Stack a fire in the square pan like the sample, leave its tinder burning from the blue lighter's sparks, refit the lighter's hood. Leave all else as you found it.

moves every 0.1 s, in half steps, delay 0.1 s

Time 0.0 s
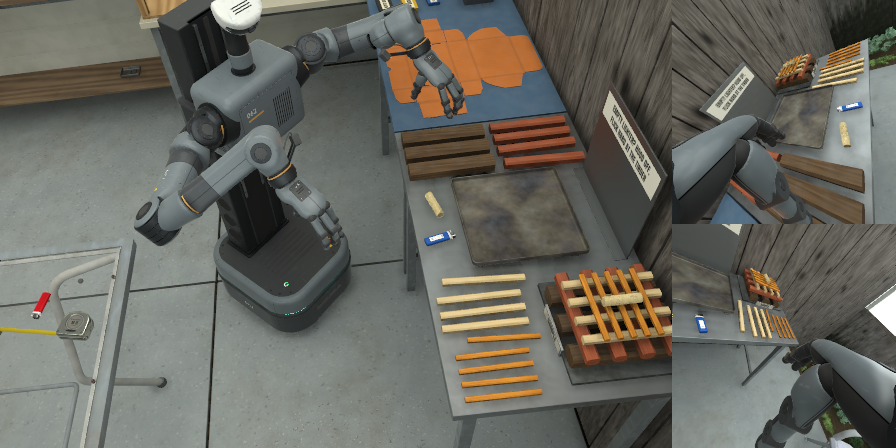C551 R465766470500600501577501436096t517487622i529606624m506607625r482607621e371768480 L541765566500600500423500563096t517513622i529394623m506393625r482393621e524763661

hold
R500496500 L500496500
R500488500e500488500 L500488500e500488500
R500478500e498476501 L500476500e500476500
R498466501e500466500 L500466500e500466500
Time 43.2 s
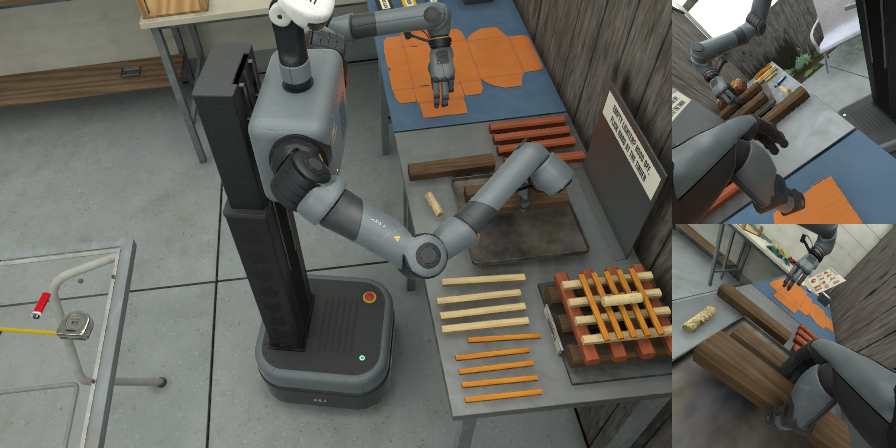C551 R590800511499600501493498600041t517515624i526572624m506572624r486543556e521758438 L549797614501600500490500600065t516494624i527412624m506412624r487460567e462754638

R501506497498498501500 L503500477
R503514497497496503500 L505504454
R501518497 L508506426500502500500
R499518498 L510506403
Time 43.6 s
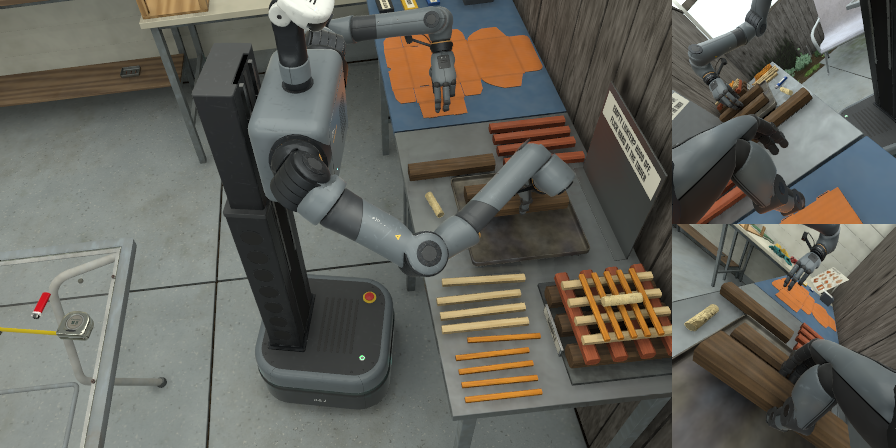C551 R590802510498600500491500600041t517515624i526572624m506572624r486543556e521758439 L550798607501600500490500600065t516494624i527413624m506412624r487460567e463755638

R497516499 L510508388
R500514500 L510508383500500500500
R500514500 L512508382
R500514500t501515498i500493499m500493498 L513508384
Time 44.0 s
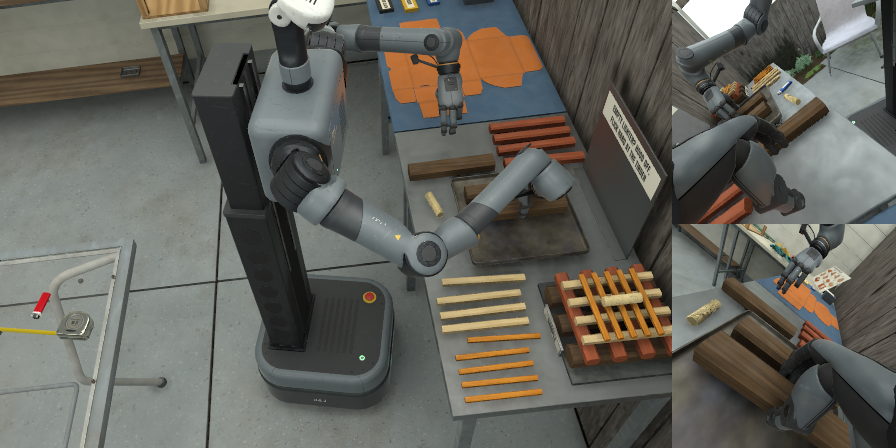C551 R590806510498600500491499600041t517515624i526572624m506572624r486543556e521759440 L552800580500600501491499600065t516494624i527412624m506412624r487460567e472758637

R500510500t500505500i500498500m500498500 L511508389
R498508501t500499500i500501500m500501500 L510508398
Rt500499500i500501500m500502500 L508516430
R498496501t500499500i500502500m500502500 L504522461
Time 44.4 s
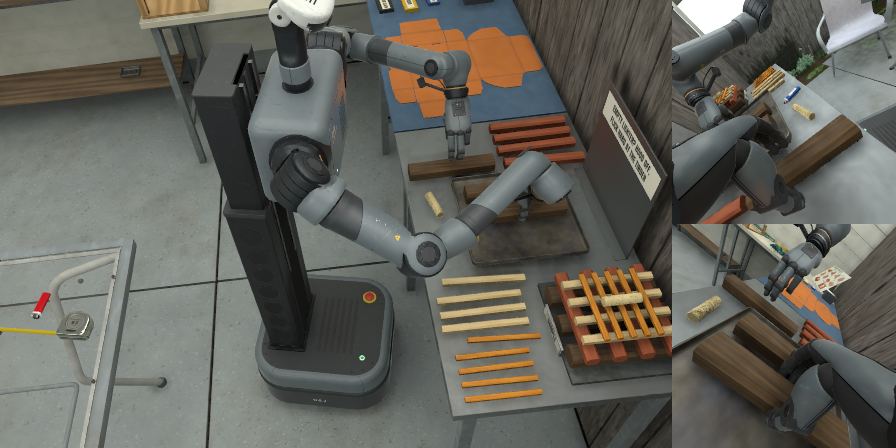C551 R590807510498600501491499600044t517513624i526573625m506573625r486543556e521760441 L554801561500600501491499600065t516494624i527412624m506412624r487460567e481761635

R498474501t500499500i500503500m500503500 L501518484
R498450501t500497500i500504500m500504500
R497434493
R491434480t500501500i500503500m500504500r500498504 L498498501500502500500
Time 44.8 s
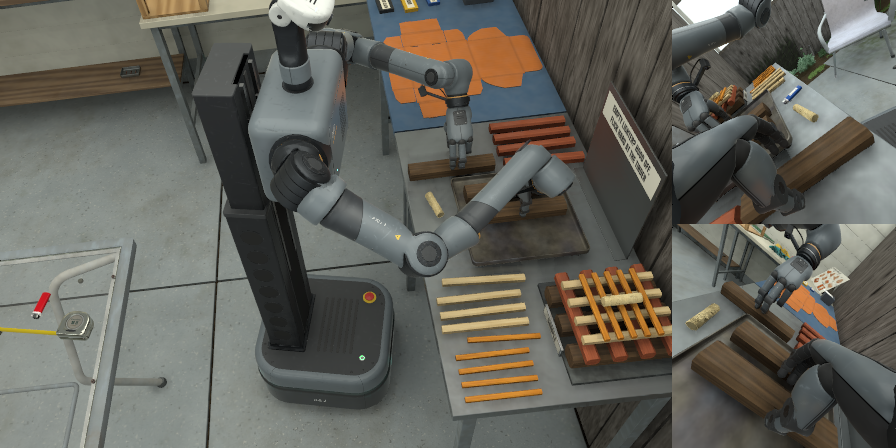C551 R590800510498600500491500600050t517511624i526577625m506577625r486543556e521758440 L554804558500600500491500600065t516494624i527412624m506412624r487460567e483763633

R474462448t500503500r500497506
R456500419500500500500t500504500i500497500m500497500r500498510e454510424
R447522399t500509500i499491500m500490500
R442526393t500513500i499488500m500488500
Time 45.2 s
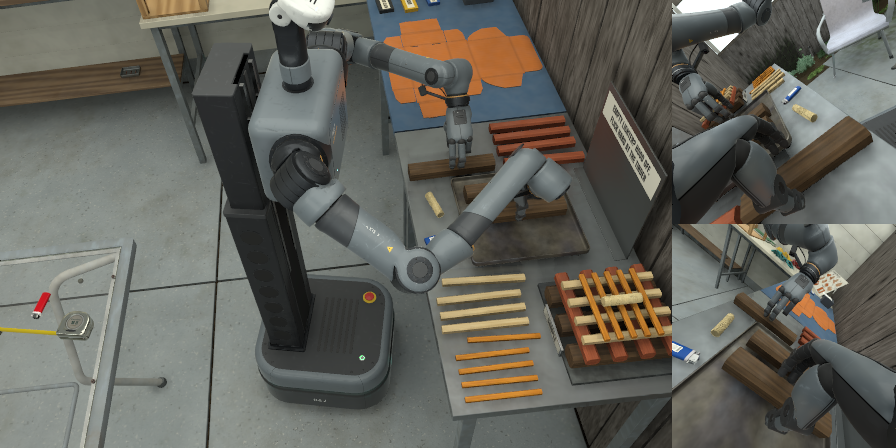C551 R583795497499600500491500600047t517513624i526577625m506577625r487540564e517758429 L554804558500600500492500600065t516494624i527412624m506412624r487460567e483763633

R442528393500500500500t500512500i500495500m500495500 L500500500
R443528394t500504500i500496500m500496500
R443528394t500504500
R442528393t500502499i500497499m500498499
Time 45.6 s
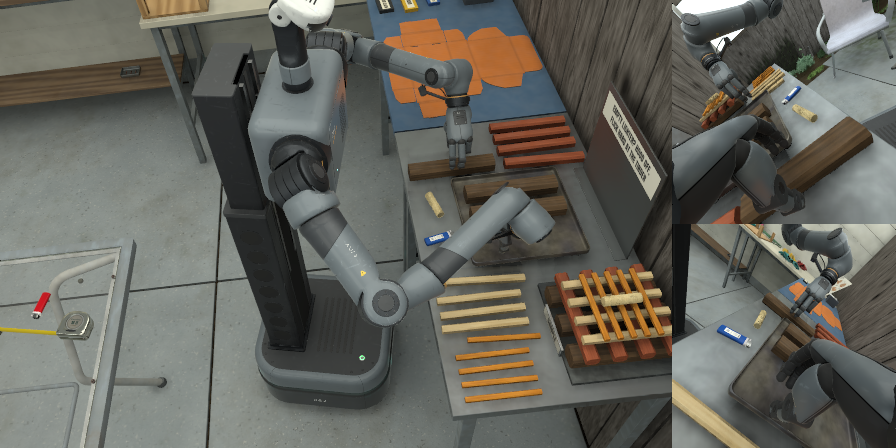C551 R570800474499600500491500600027t517524624i525568625m506568625r487540567e500760413 L554804558500600500492500600065t516494624i527412624m506412624r487460567e484763633

R443528396500502500500t501509498i500495499m500495499r500500498
R450526406t500502500i500499500m500499500r500500499
R465528434t500505499i500498500m500498500r500500499
R481530463t500497501i500502501m500502501r500500501
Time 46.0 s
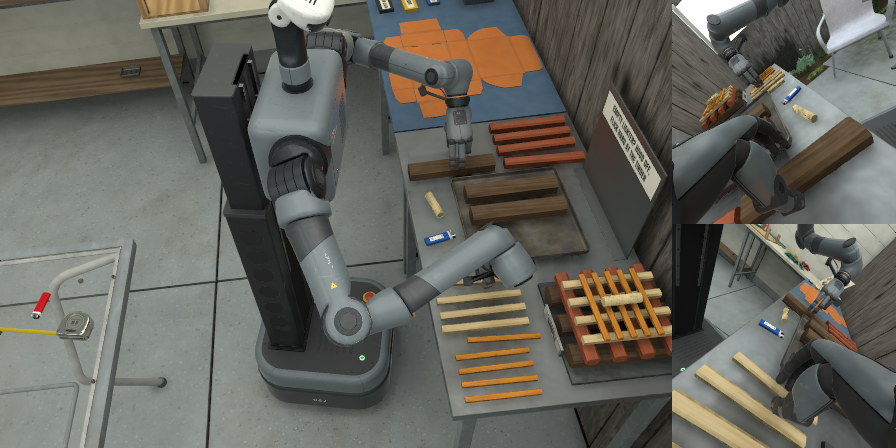C551 R559806453500600501492499600018t517530623i525564624m506564624r487540566e482758402 L554804558500600500492500600065t516494624i527412624m506412624r487460567e484763633

R493520485
R500508496t500497501i500502500
hold
hold
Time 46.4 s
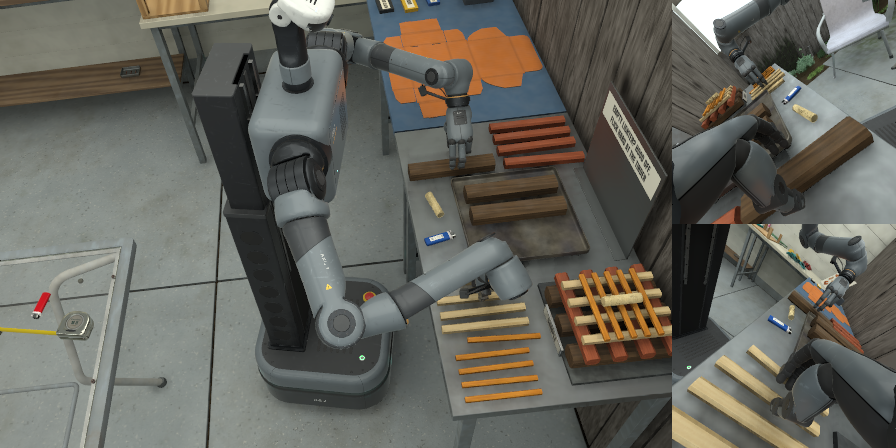C551 R558810450499600501492499600022t517528624i525566625m506566625r487540567e479758401 L554804558500600500492500600065t516494624i527412624m506412624r487460567e484763633

L498508501500498500500
L496516502
L496524502
L498528501
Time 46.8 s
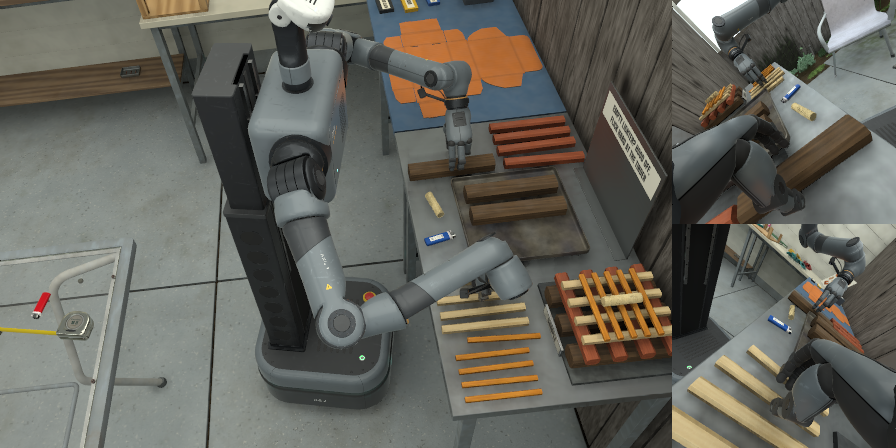C551 R558810450499600500492500600022t517527624i525566624m506566625r487540567e479758401 L554806558500600500491500600065t516494624i527412624m506412624r487460567e483763633

L500530500
L500530500
L498522501
L500514500t500497500i500504500m500503500
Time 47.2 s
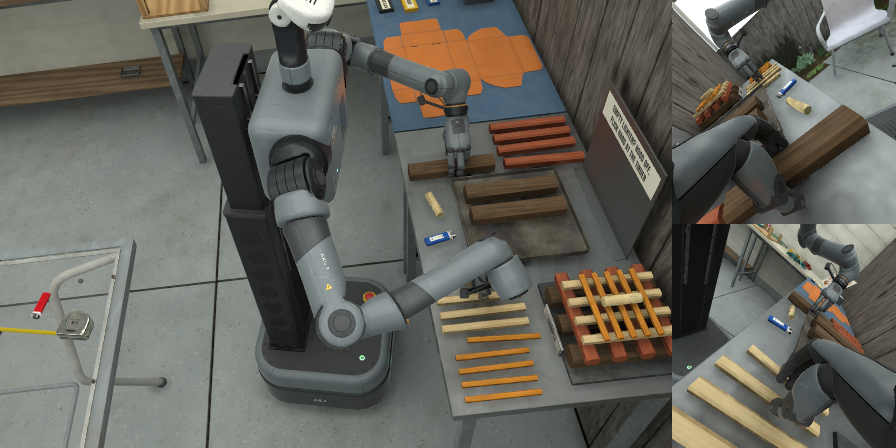C551 R558810450499600500492500600022t517527624i525566624m506566625r487540567e479758401 L554813558500600500491500600065t516494624i527412624m506412624r487460567e482765632

L499508498t500491500i499509500m500508500
L501504497t500488500i499513500m500512500
L501500497t500489500i499511500m500512500
L501500497t500501500i500499500m500499500
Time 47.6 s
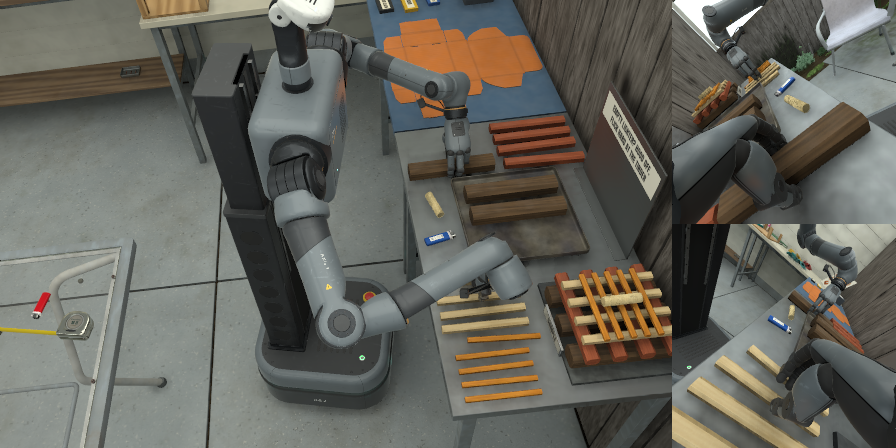C551 R558810450499600500492499600022t517527624i525566624m506566625r487540567e479758401 L554814558500600500491500600046t516485624i526422625m506421624r487460567e482765632

L500500496t501498500i500499500m500498500r500499498
Lt501490499i500502500m500501499r500500497
L500500496t502481497i499511499m500510498r500500497
Lt501483497r500500497
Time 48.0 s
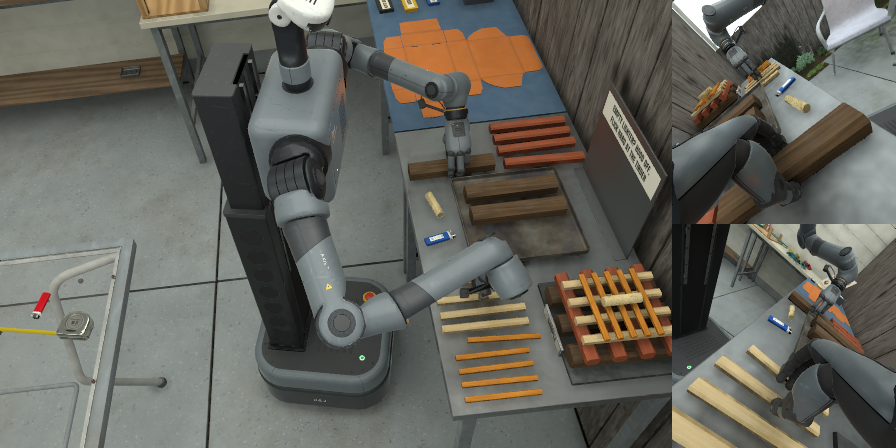C551 R558810450499600500492500600022t517527624i525566624m506566625r487540567e479758401 L554814557500600500491500600043t517482624i526423625m506422624r487460565e482766631

Lt501483496i499512498m500510498r500500497
L500498500t501482496r500500497
L500492500r500500497
L500484500r500500497
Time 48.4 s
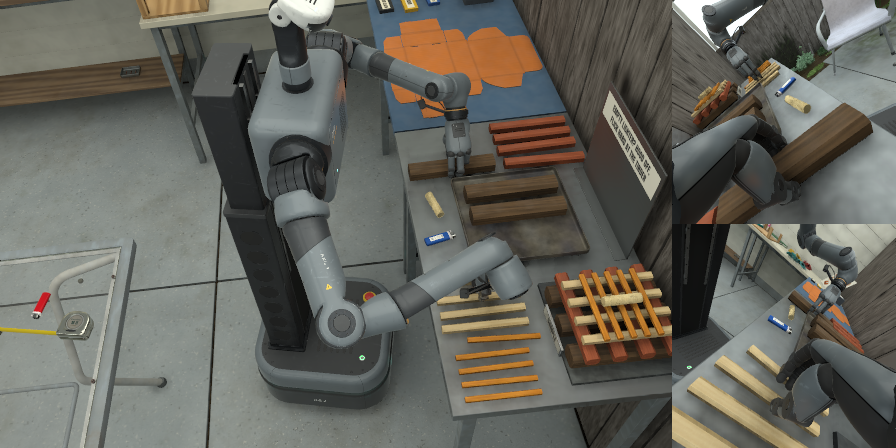C551 R558810450499600500492500600022t517527624i525566624m506566625r487540567e479758401 L554814557500600500491500600041t516482623i526424625m506424624r487460560e482766631

L500466500
L499446498r500499498
L500428496
L507420490
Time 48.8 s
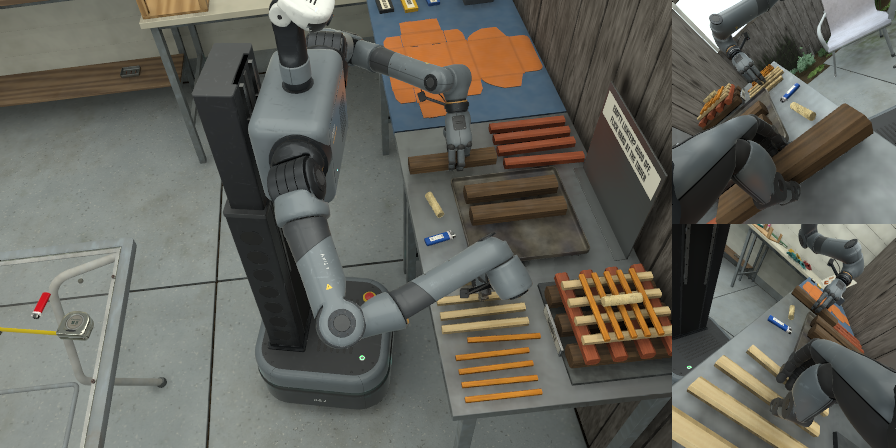C551 R558810450499600500492500600022t517527624i525566624m506566625r487540567e479758401 L554806556500600500491500600041t516482623i526424625m506424624r487459558e483764632

L519432469t502482496r500499499
L534450445
L550470417e594522455
L561484397e606528434
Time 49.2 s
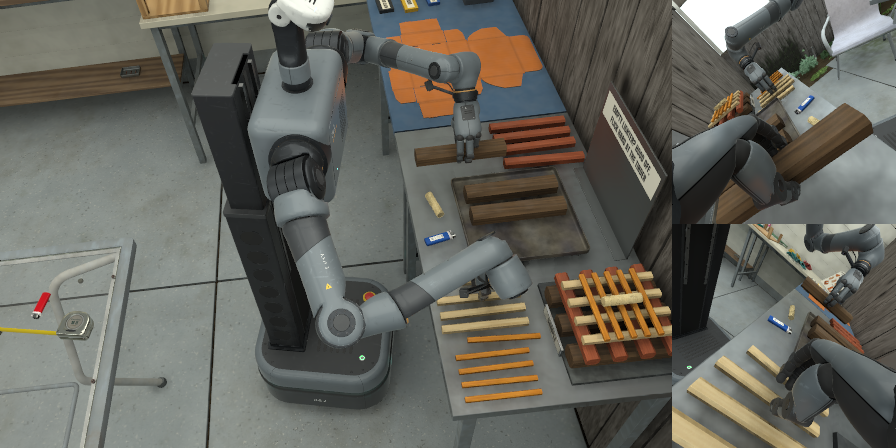C551 R557810451499600500492500600022t517527624i525566624m506566625r487540567e479758401 L559793548500600501491499600041t516482623i526425625m506424624r487458557e493762631

R499500498 L564490387
L566490386
L566492386497502499500
L566492386
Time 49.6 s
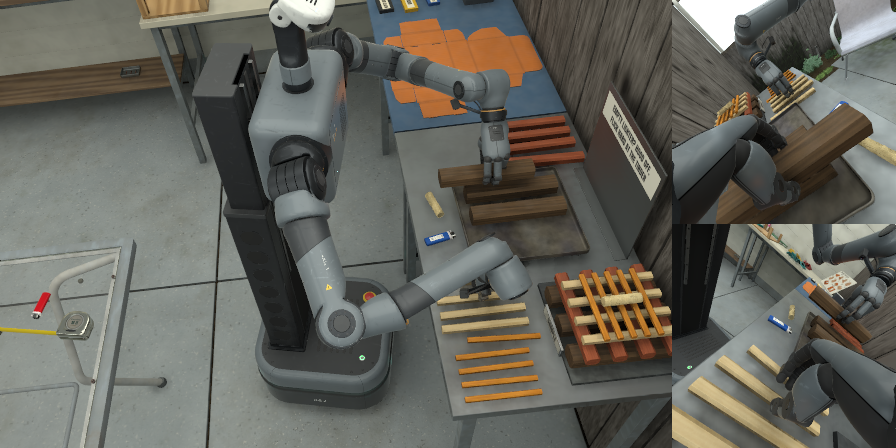C551 R557810450499600500492500600022t517527624i525566624m506566625r487540567e479758401 L573791524500600501491499600041t516482623i526424625m506424624r487458557e516767615

L567492388
L565494388499500498500
L560510395
L553526410
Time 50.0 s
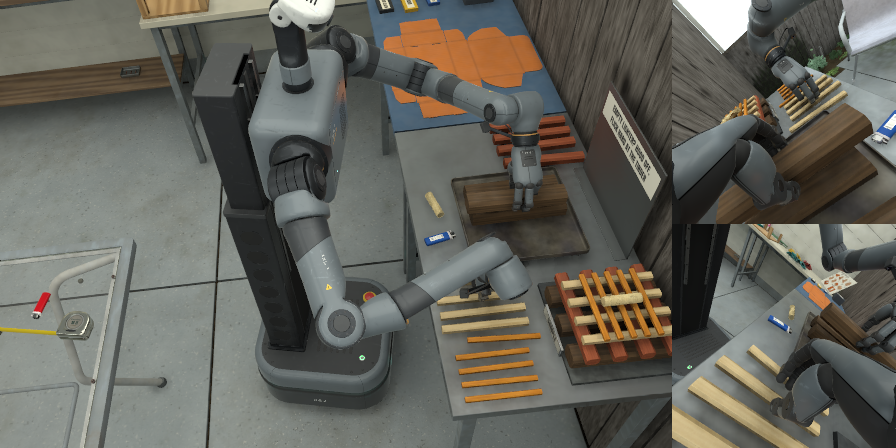C551 R557810450499600500492500600022t517527624i525566624m506566625r487540567e479758401 L587790500499600501492499600041t516482623i526424625m506424624r487458557e533764593

L533540443
L514546478
L502532499
L499510503
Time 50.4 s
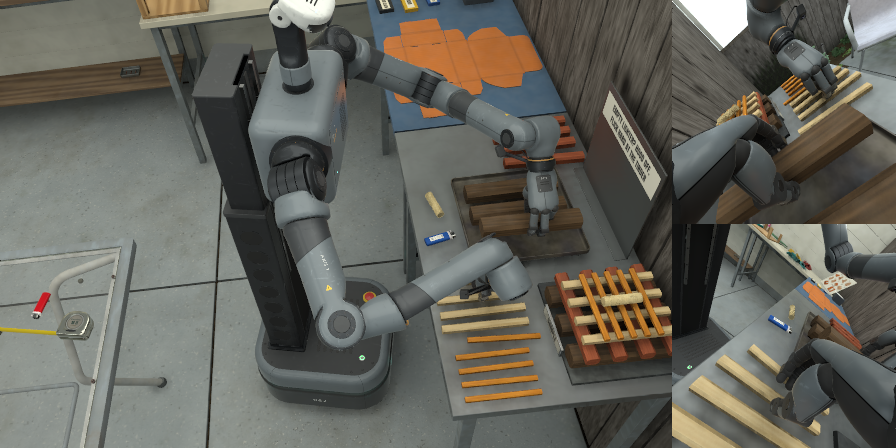C551 R557810450499600500492499600022t517527624i525566624m506566625r487540567e479758401 L593799490500600501492499600041t516482623i526424625m506424624r487458557e537763580

Lt503482497r500499500
hold
L500500500
L496506502
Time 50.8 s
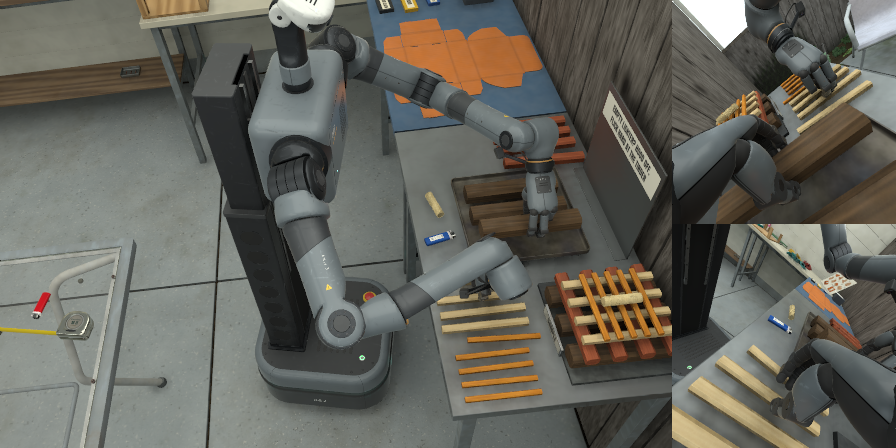C551 R557810450499600501492499600022t517527624i525566624m506566625r487540567e479758401 L593799490500600500492500600041t517482624i526425625m506424624r486457557e537764580

L491514504500498500500
L493520503
L496524502
L499526498
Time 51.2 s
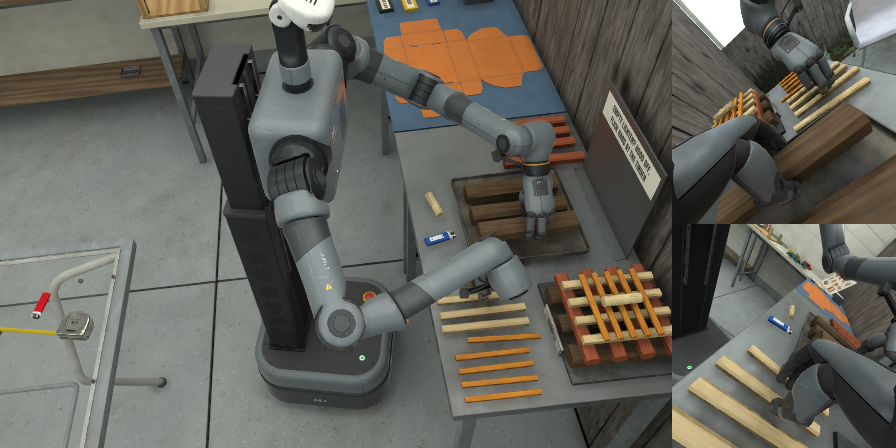C551 R557810450499600500492500600022t517527624i525566624m506566625r487540567e479758401 L592803490500600500491500600041t517482624i526425625m506425624r486457557e535765581

L499524498
L500518500
L498516501t501486498i499508499m500506499
L498510501t500495500i500503500m500502500
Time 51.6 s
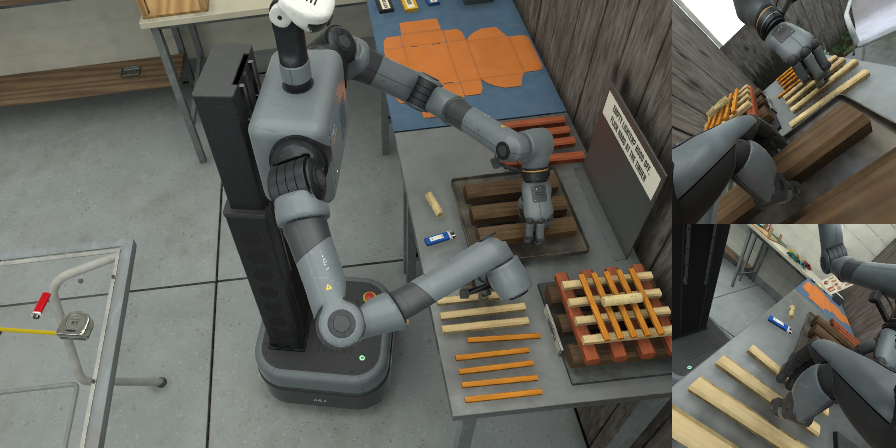C551 R557810450499600500492499600022t517527624i525566624m506566625r487540567e479758401 L592808490500600500491500600041t517482624i526424625m506424624r486457557e534767580

L500504500t500501500i500499500m500499500
Lt500501500i500499500m500499500
L500496500t500501500i500498500m500498500
L500476500t500502500i500498500m500498500
L499450503t500502500i500497500m500497500
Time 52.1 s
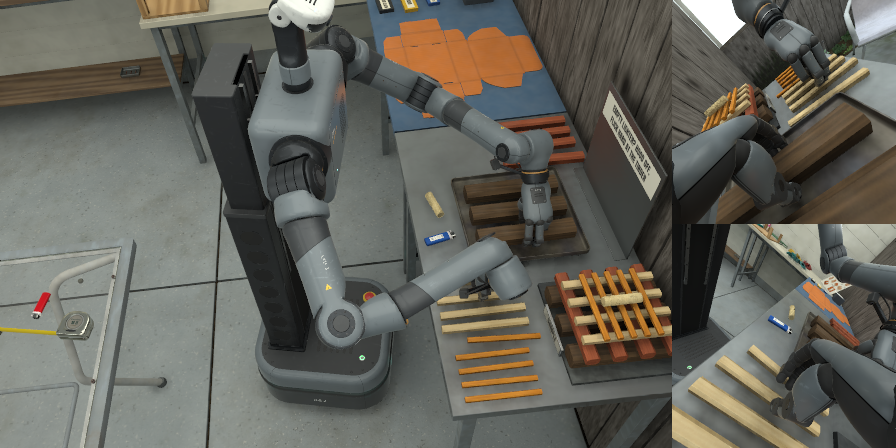C551 R557810450499600500492499600022t517527624i525566624m506566625r487540567e479758401 L592808490500600500491500600045t517484624i526422625m506422624r486457557e535767580

L500432509i500498500m500499500
L504430522r500501504
L512458559r500501505
L519490593t500496500i500503500m500503500r500502509
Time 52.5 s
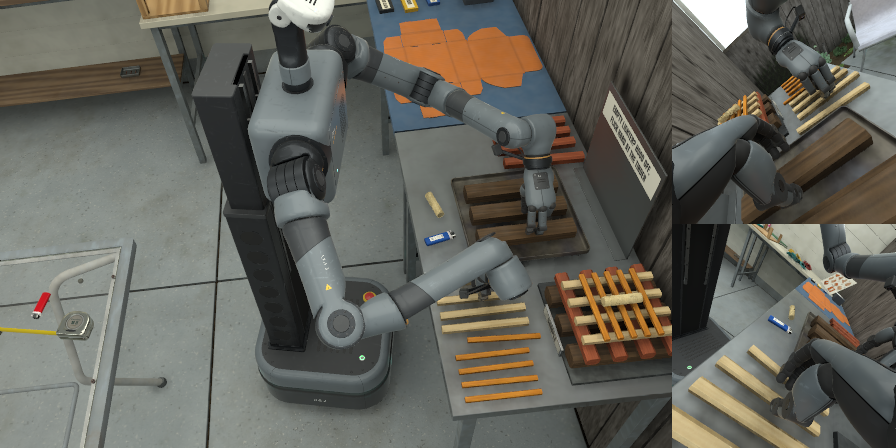C551 R557810450499600501492499600022t517527624i525566624m506566625r487540567e479758401 L593796492500600500491500600049t517486624i527420625m506421624r486457558e536764583

L525510616t500494500i500505500m500505500
L526512623500502500500i500505500m500505500
L524514623t500498500i500501500m500501500
L526514623t500492498i500504499m500503499r500500499
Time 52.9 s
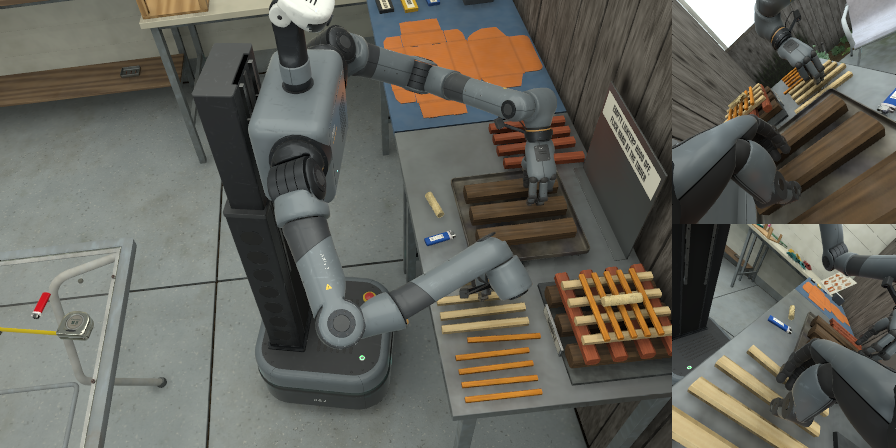C551 R557810450499600500492499600022t517527624i525566624m506566625r487540567e479758401 L597796515500600500492500600040t517481624i526424625m506425624r487459566e532763596

L526514623t500498500i500502500m500501500r500501500
L526514623t500494499i500505499m500504499r500500499
L526514623t500503501i500500501m500500501r500500501
L526512623i500499500
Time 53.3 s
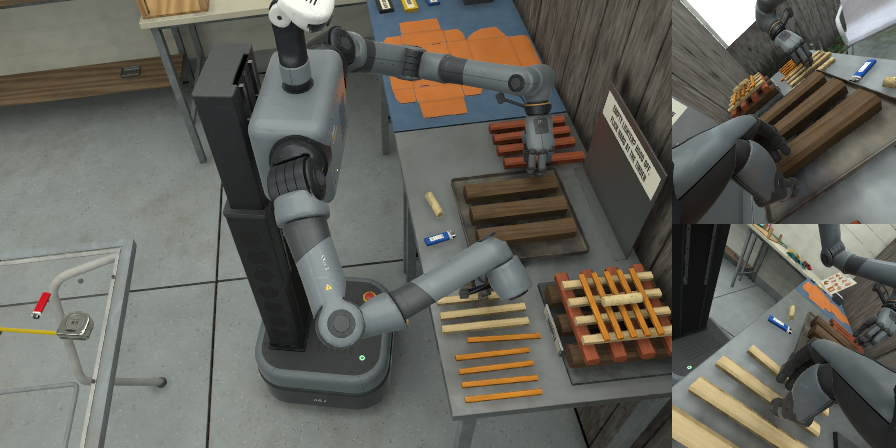C551 R557810450499600501492499600022t517527624i525566624m506566625r487540567e479758401 L604799545500600500492500600031t517476623i526429624m506428624r487460566e526761610

L524512623
L526512623500502500500
L526514623
L525514621
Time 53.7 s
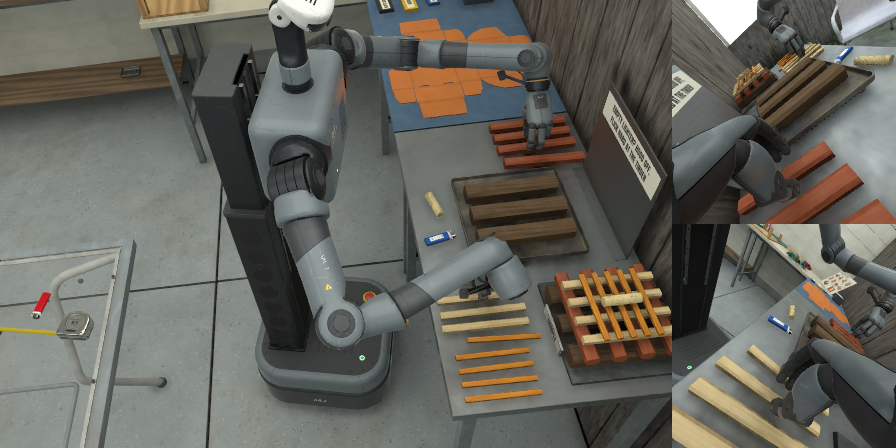C551 R557810450499600500492499600022t517527624i525566624m506566625r487540567e479758401 L608801568500600500493500600036t517479624i526427624m506427625r487460567e525758614

L525512616
L521514607
L515520577
L509524542
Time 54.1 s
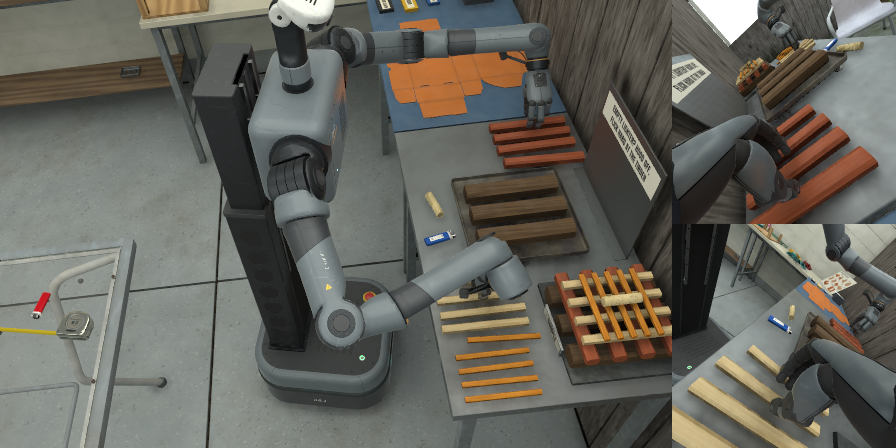C551 R557810450499600500492500600022t517527624i525566624m506566625r487540567e479758401 L614804593500600499493501600036t517479624i526427624m506427625r487460567e528753614

L503518516
hold
hold
hold
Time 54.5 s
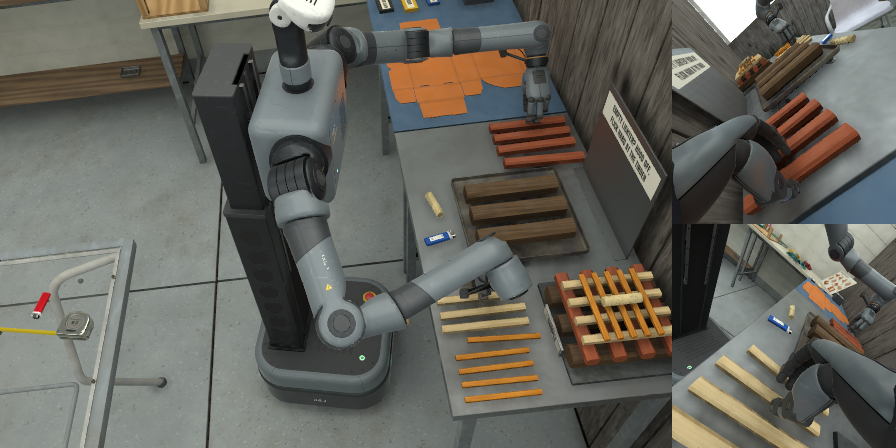C551 R557810450499600500492500600022t517527624i525566624m506566625r487540567e479758401 L615808599500600500493500600036t517479624i526427624m506427625r487460567e530752612

L501510497502500499500
L500518496
L500518496
L499514498
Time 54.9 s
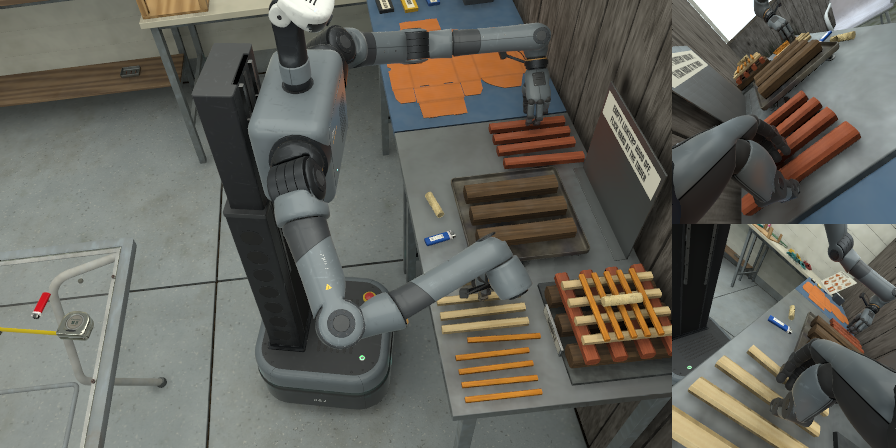C551 R557810450499600500492500600022t517527624i525566624m506566625r487540567e479758401 L615810599500600501493499600036t517479624i526427624m506427625r487460567e530752612

hold
hold
L501502506
L500506513
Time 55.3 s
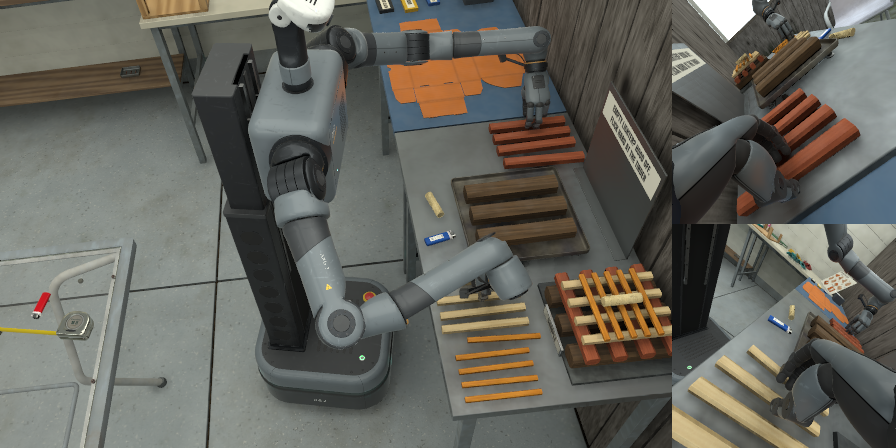C551 R557810450499600500492500600022t517527624i525566624m506566625r487540567e479758401 L615812598500600501493499600036t517479624i526427624m506427625r487460567e530753611

L498510514
L498512514
L498514510
L502512504t500496500i500502501m500504500
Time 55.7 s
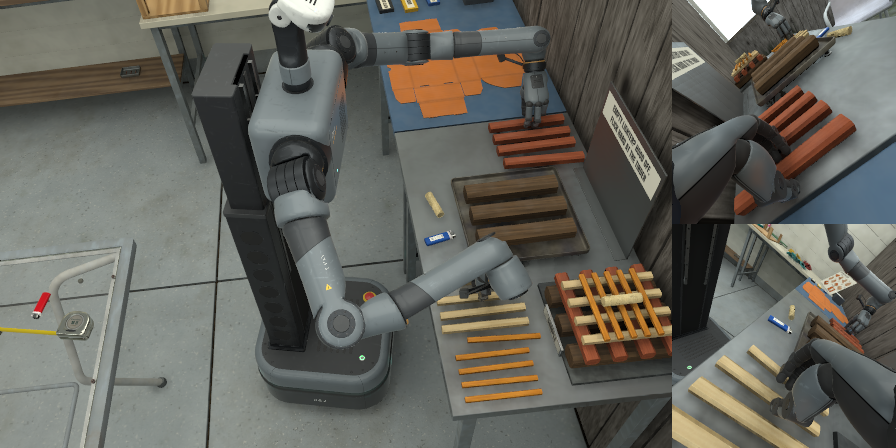C551 R557810450499600500492499600022t517527624i525566624m506566625r487540567e479758401 L614814602500600500493500600036t517479624i526427624m506427625r487460567e531752610

L502506499t500494500i499508500m500506500
L501502497t500494500m500506500
L499502498t500495500i499507500m500506500
L499502498t500499499i500501499m500501499
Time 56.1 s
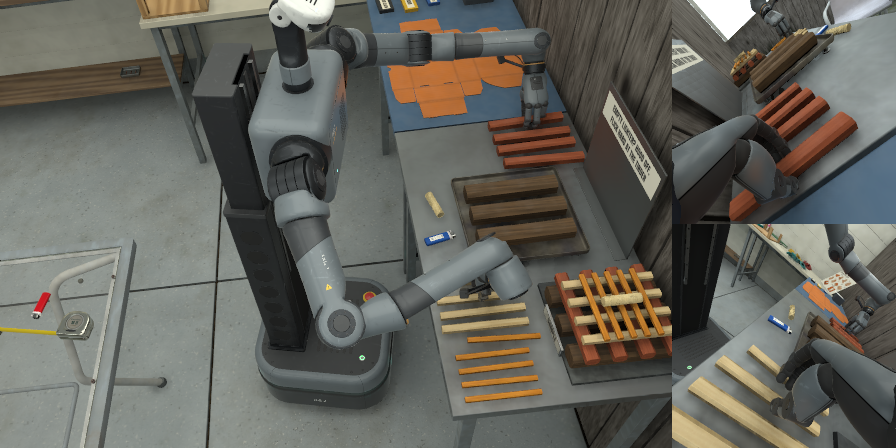C551 R557810450499600500492499600022t517527624i525566624m506566625r487540567e479758401 L615815601500600501493499600026t517475624i525432625m506432625r487460567e532752610

Lt500494498i500503499m500502499r500500499
L500500500t501488497i500504499m500504498r500500497
L500494500t501486497i500506499m500505498
L500486500m500506498r500500497
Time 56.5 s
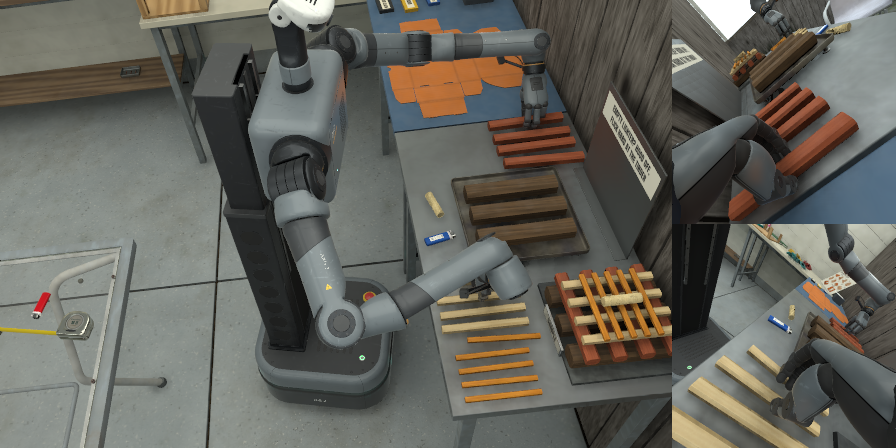C551 R557810450499600500492500600022t517527624i525566624m506566625r487540567e479758401 L614815601500600501493499600024t517473623i525433625m506433625r487460564e531753610

L500468500i499508498m500507498r500500497
L499454498r500500497
L500448485500494500500r500500497
L499452465500484500500e473498532
